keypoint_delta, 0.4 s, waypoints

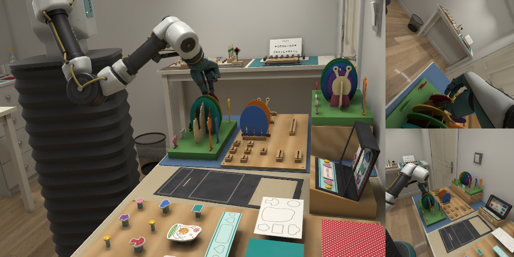R 25 258 1117, 25 97 2, 25 -8 97, 12, tips 15 34 124, 24 61 125, 6 61 125, -10 41 62, -22 39 56. Base. Camera 383, -3 31 95, 100 9 0

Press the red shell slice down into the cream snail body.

R514472518485500481490504489t500498501i500500500m500500500r500501502l500500502 B500500500
